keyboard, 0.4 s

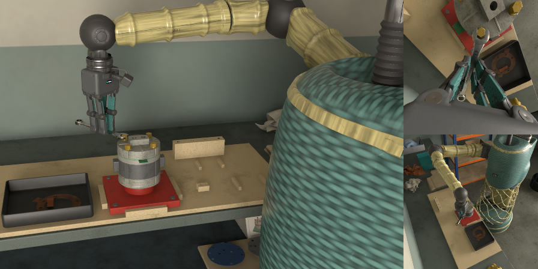R -236 463 1155, 0 100 -1, -55 -1 -83, 14. Base. Camera 642, 1 38 92, 100 -3 0

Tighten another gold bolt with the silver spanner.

> a14 r11 w4 x14
